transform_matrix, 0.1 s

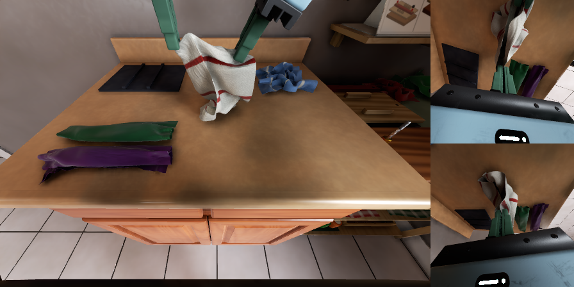R 536 -47 1070, 23 38 -90, -97 -1 -25, 2. L 538 74 1089, 28 -1 -96, -96 2 -28, 2. Base. Head 0 49. Camera 236 0 1157, 66 0 -75, 0 -100 0
right matrix: 0.101 -0.969 0.226 0.536 -0.926 -0.009 0.378 -0.047 -0.364 -0.247 -0.898 1.070; gripper: 0.002
left matrix: -0.024 -0.958 0.284 0.538 -1.000 0.022 -0.011 0.074 0.004 -0.284 -0.959 1.089; gripper: 0.002
base: 0.000 0.000 0.000
head: 0.001 0.848

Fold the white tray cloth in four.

right matrix: 0.082 -0.981 0.178 0.519 -0.926 -0.009 0.378 -0.047 -0.369 -0.196 -0.909 1.059; gripper: 0.005
left matrix: -0.019 -0.973 0.230 0.521 -1.000 0.017 -0.009 0.075 0.005 -0.230 -0.973 1.077; gripper: 0.000
head: 0.003 0.848
